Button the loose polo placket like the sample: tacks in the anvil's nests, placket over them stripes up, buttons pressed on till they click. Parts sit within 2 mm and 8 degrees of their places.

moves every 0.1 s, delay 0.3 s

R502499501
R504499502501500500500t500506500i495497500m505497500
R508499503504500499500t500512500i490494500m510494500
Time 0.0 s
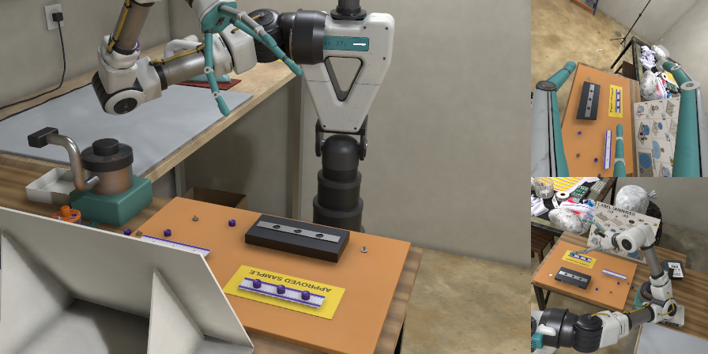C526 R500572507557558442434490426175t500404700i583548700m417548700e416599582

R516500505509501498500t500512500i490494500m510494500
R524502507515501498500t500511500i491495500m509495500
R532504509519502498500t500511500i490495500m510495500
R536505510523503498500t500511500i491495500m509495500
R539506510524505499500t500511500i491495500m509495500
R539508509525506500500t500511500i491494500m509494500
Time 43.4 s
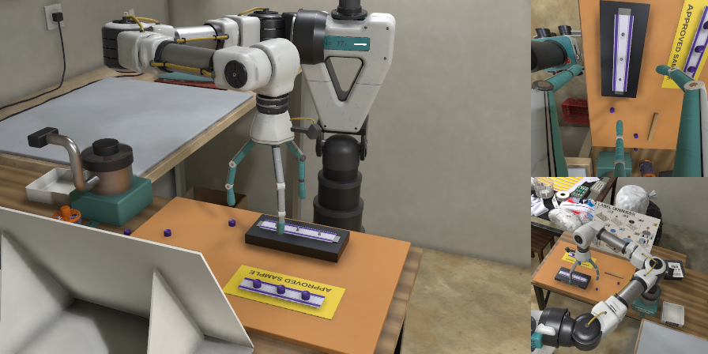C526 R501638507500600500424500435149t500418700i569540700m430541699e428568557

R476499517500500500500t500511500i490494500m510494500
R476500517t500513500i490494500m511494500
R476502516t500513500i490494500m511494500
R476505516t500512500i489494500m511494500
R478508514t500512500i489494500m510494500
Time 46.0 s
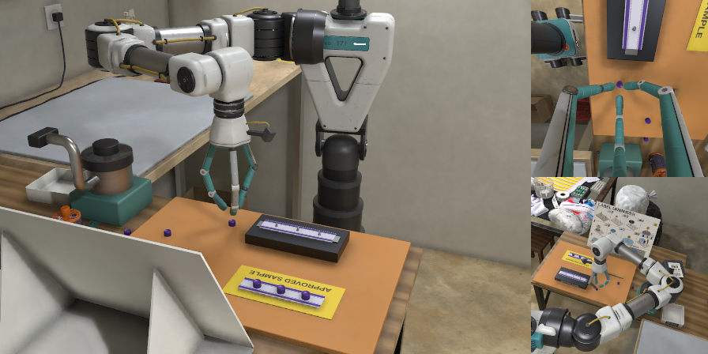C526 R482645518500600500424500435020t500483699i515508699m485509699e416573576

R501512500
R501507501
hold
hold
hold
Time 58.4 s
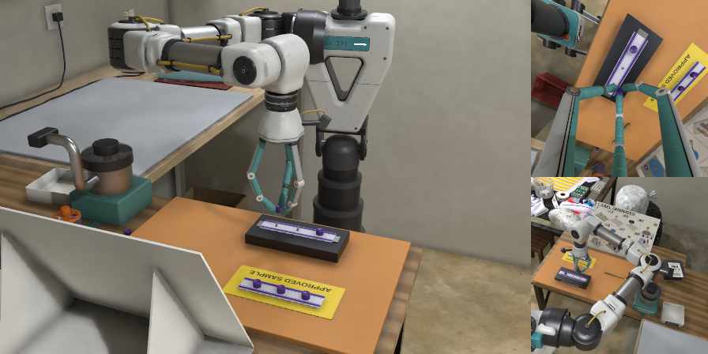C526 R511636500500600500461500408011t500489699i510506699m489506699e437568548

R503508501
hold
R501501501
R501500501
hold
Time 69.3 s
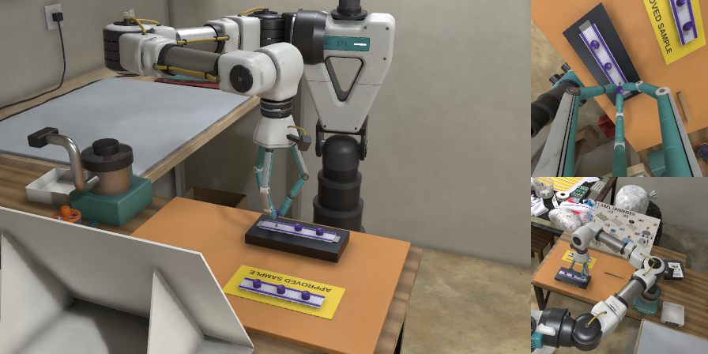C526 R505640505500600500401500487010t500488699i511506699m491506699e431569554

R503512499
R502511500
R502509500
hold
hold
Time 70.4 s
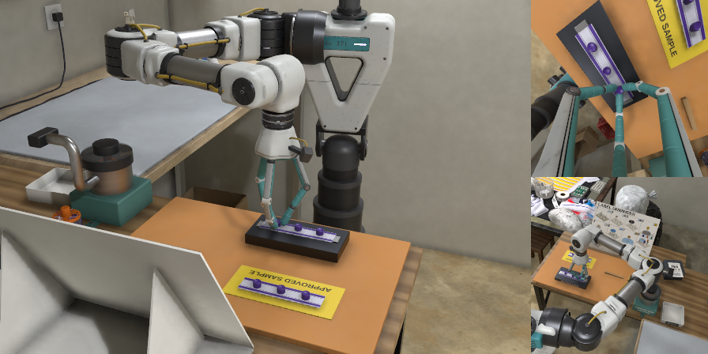C526 R506645504500600500401500487010t500488699i511506699m491506699e432571553

R501499501500498500500t500499500i501500500m499501500
Rt500498500i501501500m499501500
R501500501500498500500t500497500i502501499m498501499
R501498501500498500500t500497500i502501500m497501500
R501494501t500497500i503502500m497502500
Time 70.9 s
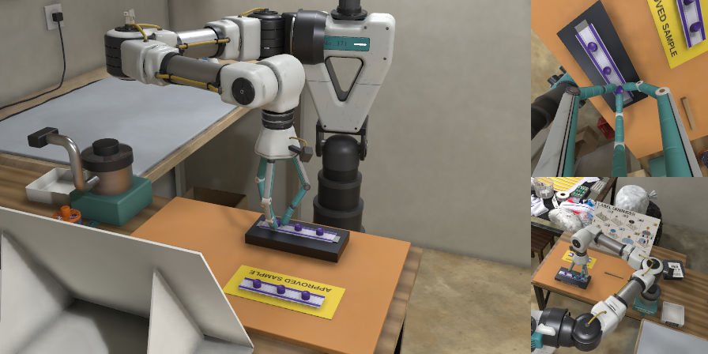C526 R506645504500600500401500486013t500487699i512507700m489506700e431571553

R501489501
R501486500m498501500
R501486500e500491501
hold
R502494501
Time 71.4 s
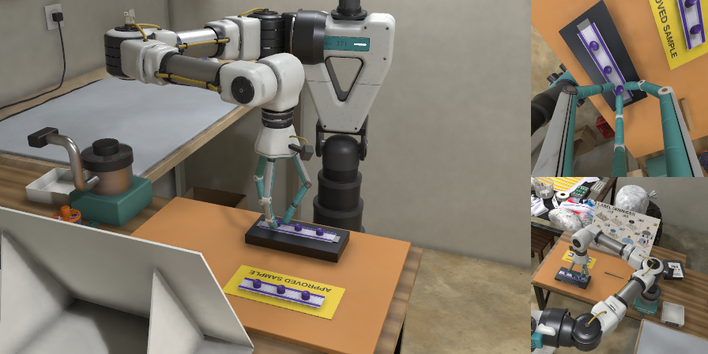C526 R505644505500600500401500484021t500483699i515509700m486508699e431571553

hold
hold
hold
Rt500502500i497499500m502499500
Rt500505500i495497500m504498500
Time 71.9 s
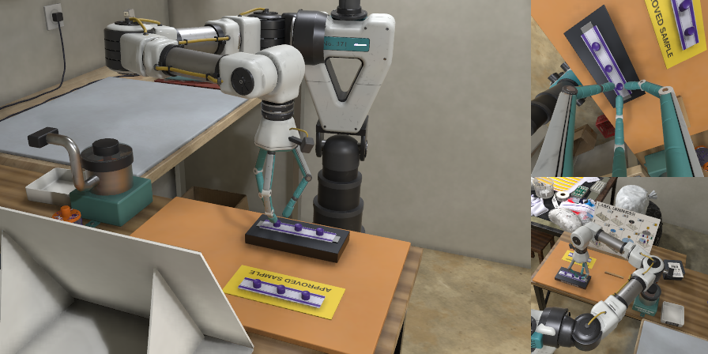C526 R506641504500600500401500484022t500483699i516509700m485509699e431568553

Rm504498500
Rt500505500i495497500m504498500
Rt500505500i495497500m504498500
Rt500505500i495497500m504498500
Rt500505500i495497500m504497500
Rt500505500i495497500m504497500
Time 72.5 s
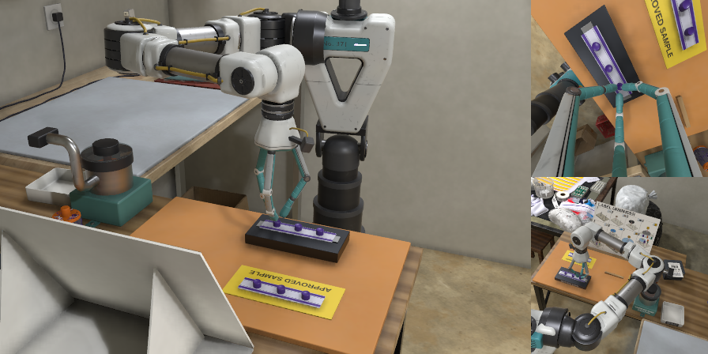C526 R506641504500600500401500484009t500489699i509505700m490506699e431568553

Rt500504500m504497500
R501502500t500503499i496497498m503498499
R502504500t500506498i492495496m507496497
R502506500
R501507500
R501508501
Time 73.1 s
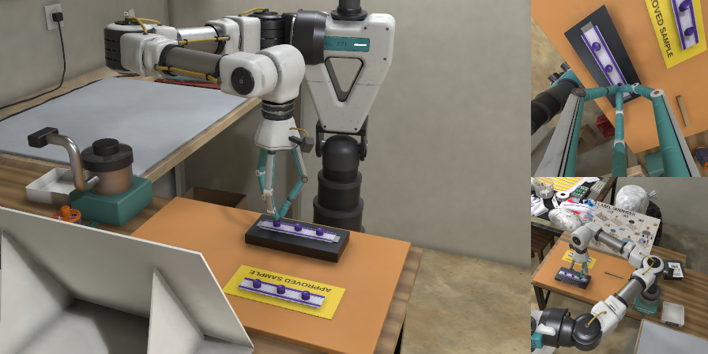C526 R506641504500600500401500484000t500494700i505503701m494503700e431569553

R501510501
R501513501t500507498i491494497m508496497
R501516501t500507497
R501517501i491494497
R500516501
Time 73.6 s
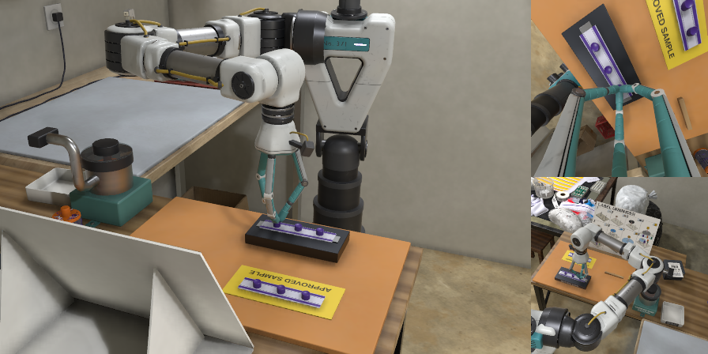C526 R506643504500600499401500484000t500495700i504503699m494503699e432570553

hold
hold
hold
hold
hold
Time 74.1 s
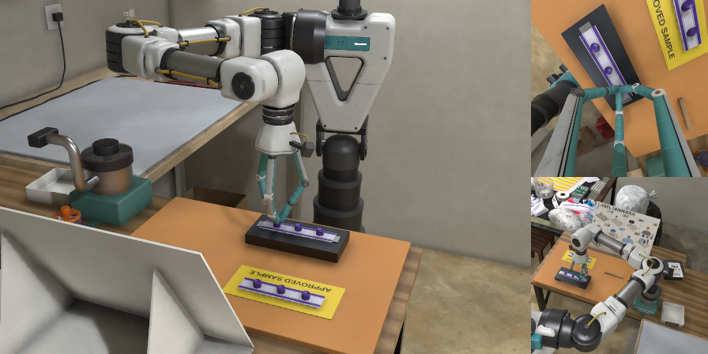C526 R506643504500600499401500484000t500495699i504502698m495503698e432570553

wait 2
R500505501
R501497501
R502492501
R504489500m508496498
R512489498
R521491494
R527495491
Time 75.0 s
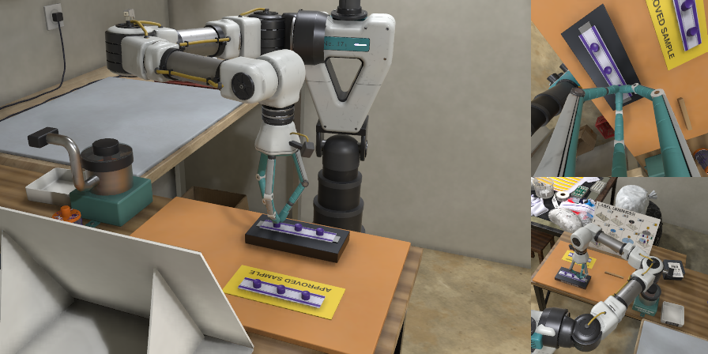C526 R506643504500600500401500484000t500494699i504502699m494503699e432570553

R528498491
R522501493
R515503496
R508505498t500506499i493496498m506497498
R503506499
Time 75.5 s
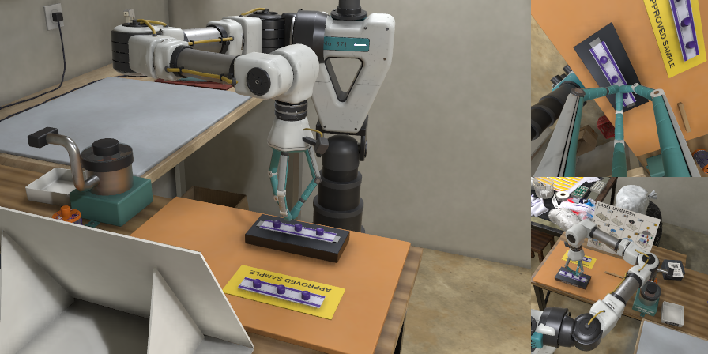C526 R514640501500600500401500484000t500494699i504503700m495503700e439568546

R501507500t500506498
R501507501i493495497
R501509501i493496497
R501510502t500507497i491494496m509496496
R501514501m509495497
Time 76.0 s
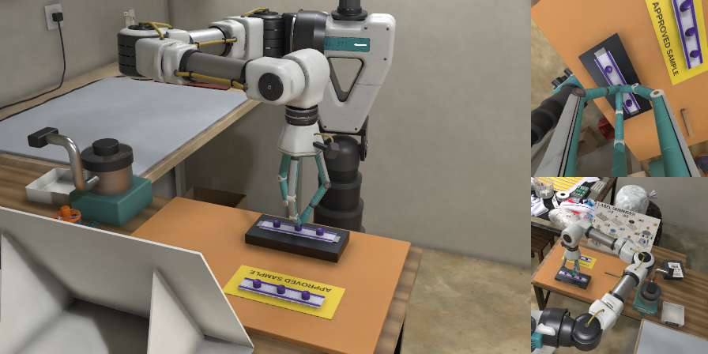C526 R516642500500600500401500484000t500495700i504503700m494503700e440569545

R501517501
hold
hold
Rm508495498
hold
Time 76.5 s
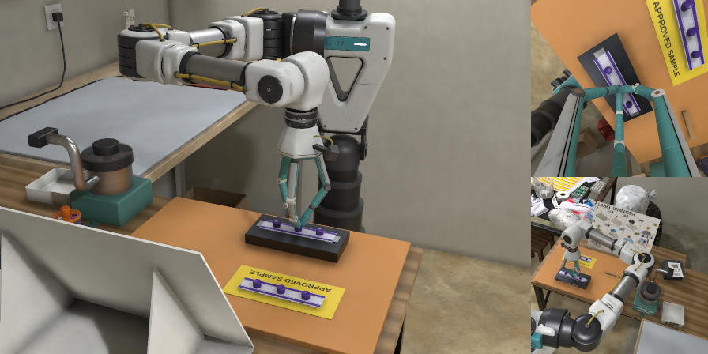C526 R516643500500600499401500484000t500495699i504503699m495503699e440570545

hold
R500506502
R501498502
R502493501
R504490501e503492499
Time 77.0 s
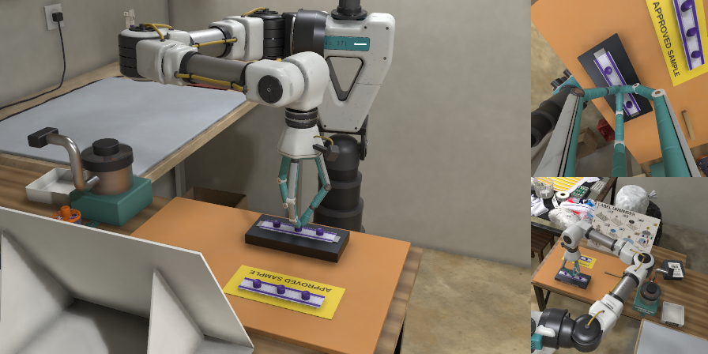C526 R516643500500600499401500484000t500495699i504503699m494503699e440570545

R512489498
R520490494
R526495491
R527498490
R522501493
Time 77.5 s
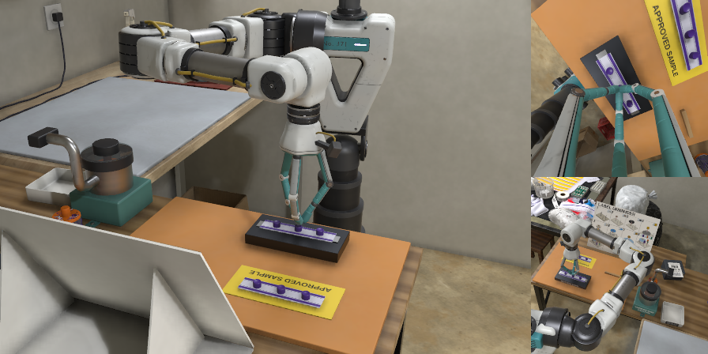C526 R519640499500600500401500484000t500495699i504503700m494503700e442568543

R515503496
R508505498t500506499i493495498m507497498
R504507500
R502507501t500506498
R501508501
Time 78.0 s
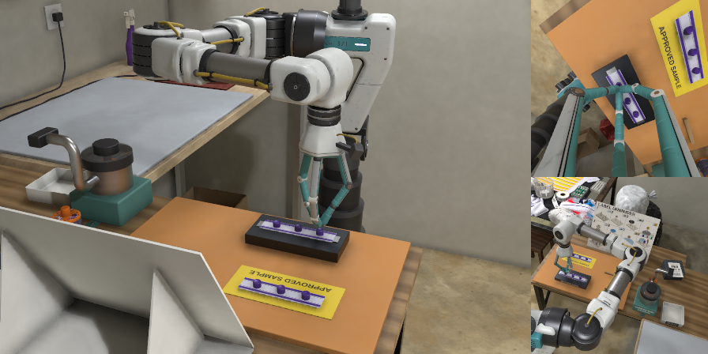C526 R526640496500600500401500484000t500494699i504503700m494503700e448568539

R501508501i493496497
R501511501
R501514501m506497497
R501517500
Rt500507497i491495497m508496497
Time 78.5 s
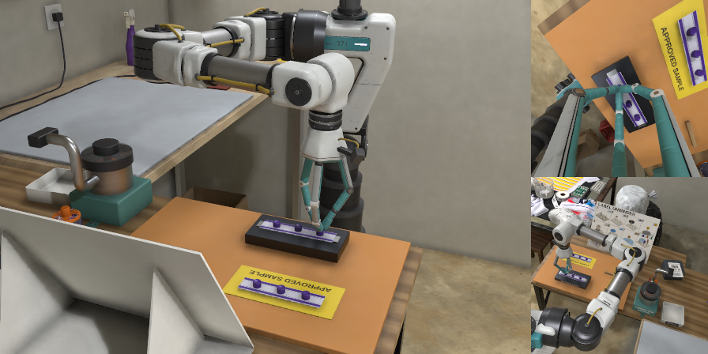C526 R527642496500600499401500484000t500494700i504503700m494503700e449569538

R500516501
Rt500507498i491494498m509495498
hold
hold
R500505501t500503499i495496499m505497499
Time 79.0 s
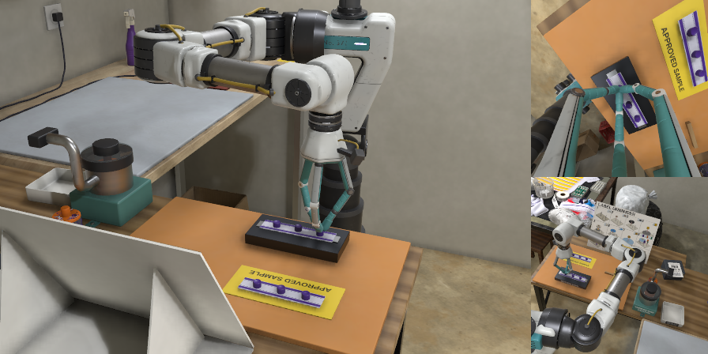C526 R527643496500600499401500484000t500495699i504503698m494503698e449570538

R500493501t500487501i510505502m491506502
R500477502495500501500t500469501i527515502m475515502
R499460504488500500500t500466500i532519501m470518501
R494450505481500500500
R488450505477500499500m491505499
R480457503476500499500i503501500m497502500
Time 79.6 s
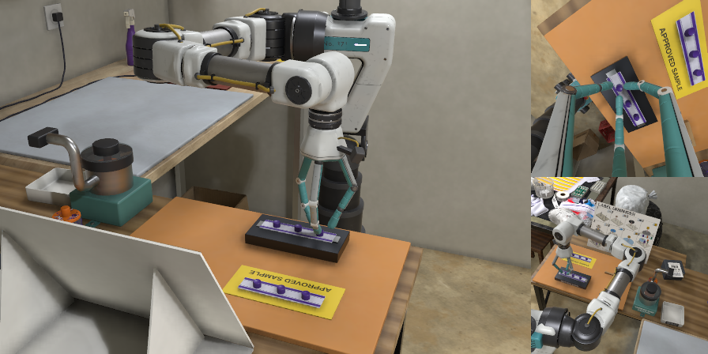C526 R526638495500600495401499484052t500466700i527516700m472516700e448567540

R473462501475500499500e462480538
R467469501475500500500
R464474500475500500500
R466480500478500500500
R470485499481500500500
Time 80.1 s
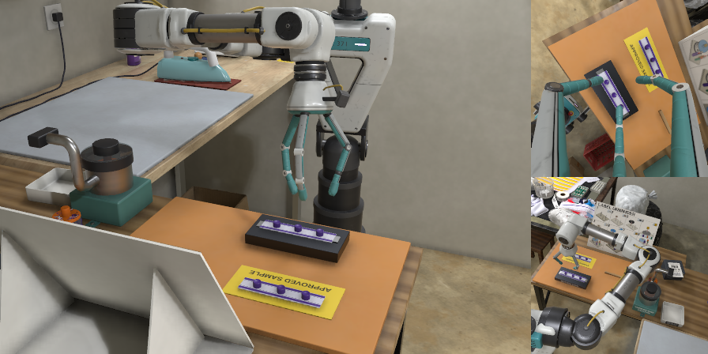C526 R518621494501593463401495485071t500458699i537521700m464521699e435557552

R478489499486500500500
R484493499490500500500
R492495499494500500500
hold
hold
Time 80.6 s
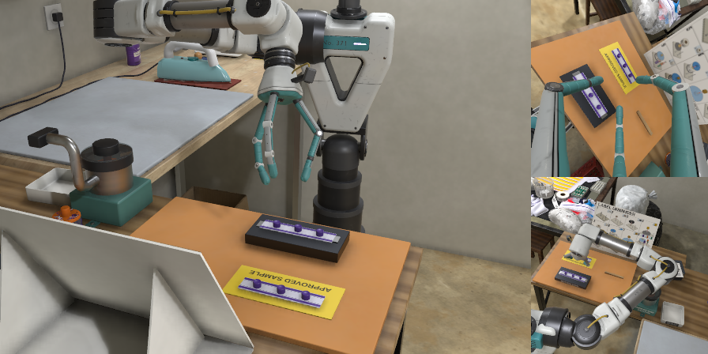C526 R506614492501581441401491487071t500458699i537521700m463521700e424557565

hold
hold
hold
hold
hold
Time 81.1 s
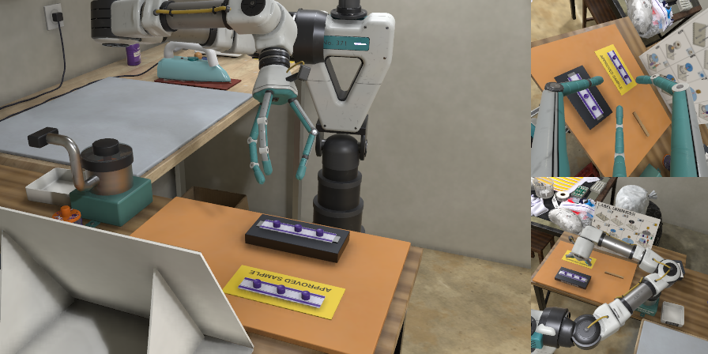C526 R505613492501579438401491487071t500458699i537521700m463521700e422558568

hold
hold
hold
hold
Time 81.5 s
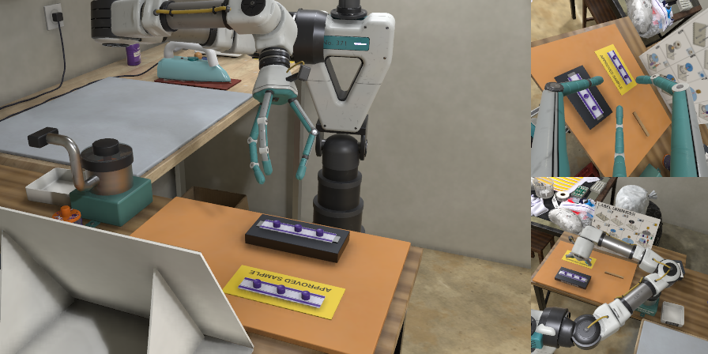C526 R505613492501579439401491487071t500458699i537521700m463521700e422558568

hold
hold
hold
hold
R501499501
done
